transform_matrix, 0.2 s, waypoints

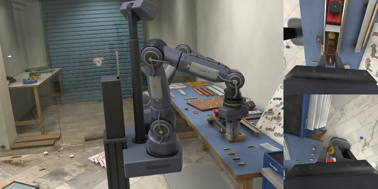R 298 -404 1072, 1 0 -100, -94 -34 -1, 25. L 500 13 980, 0 0 -100, 100 -1 0, 24. Base. Camera -147 -1337 1499, 10 97 -24, 99 -12 -6
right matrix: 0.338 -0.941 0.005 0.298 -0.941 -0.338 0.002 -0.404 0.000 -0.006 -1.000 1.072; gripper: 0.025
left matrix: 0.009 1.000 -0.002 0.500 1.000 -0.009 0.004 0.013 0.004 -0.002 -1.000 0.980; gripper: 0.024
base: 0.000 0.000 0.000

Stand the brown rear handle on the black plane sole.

right matrix: 0.338 -0.941 0.005 0.298 -0.941 -0.338 0.002 -0.405 0.000 -0.006 -1.000 1.072; gripper: 0.000
left matrix: 0.009 1.000 0.000 0.501 1.000 -0.009 0.004 0.013 0.004 0.000 -1.000 0.980; gripper: 0.039
